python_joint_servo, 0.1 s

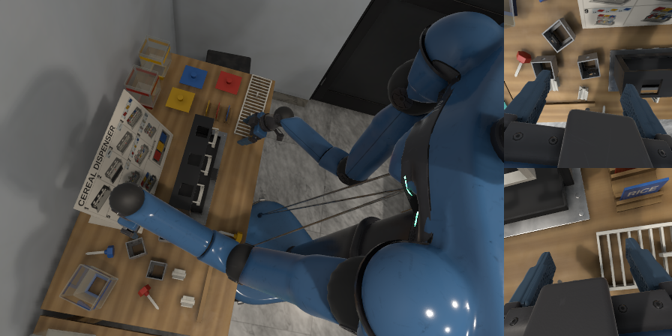R joints 28 -16 92 25 -53 -51, 405 -305 70, 52 10 -85, 20 -98 0, 94. L joints -1 18 93 0 -111 1, 538 205 254, 0 0 -100, 0 -100 0, 94. Torso joints 805. Base. Camera 320 304 1179, -1 -39 -92, -90 -40 18
right.servo_j([0.496, -0.275, 1.608, 0.438, -0.931, -0.892])
right.gripper.move(0.094)
left.servo_j([-0.025, 0.320, 1.623, 0.000, -1.944, 0.024])
left.gripper.move(0.094)
torso.move(0.805)
base.move(0.000, 0.000, 0.000)

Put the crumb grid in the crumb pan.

right.servo_j([0.495, -0.278, 1.613, 0.437, -0.931, -0.892])
left.servo_j([-0.023, 0.317, 1.629, 0.001, -1.946, 0.023])
base.move(0.029, -0.012, -0.002)
